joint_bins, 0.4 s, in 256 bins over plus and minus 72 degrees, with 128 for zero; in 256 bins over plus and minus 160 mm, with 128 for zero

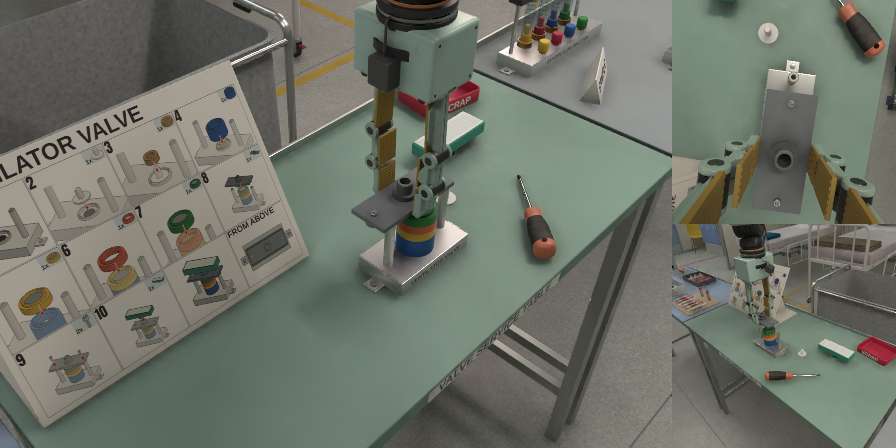R joints -30 49 74 0 57 120, 839 470 152, -1 0 -100, -100 1 1, 57. Torso joints 157. Camera 378 1066 736, 53 -54 -66, -71 -70 0

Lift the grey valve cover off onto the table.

120 136 111 128 137 136 69 128
